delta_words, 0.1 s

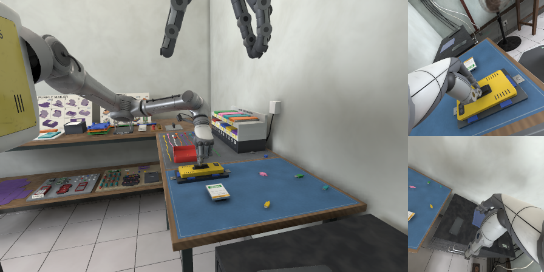R 11 -44 314, 0 100 0, 100 0 4, 104, tips 9 -10 133, 25 112 135, 7 113 135, -11 113 131. L -19 308 768, -6 100 -5, -29 3 96, 0, tips 18 -43 132, 18 -58 134, 7 -49 68, -11 -46 61. Base. Camera 364, 0 25 97, 100 2 0

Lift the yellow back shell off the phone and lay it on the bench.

R left 1 near 1 tipaway 0 L up 7 near 1 tipaway 0t503468483i507534479m500500500r500499500 B500500500
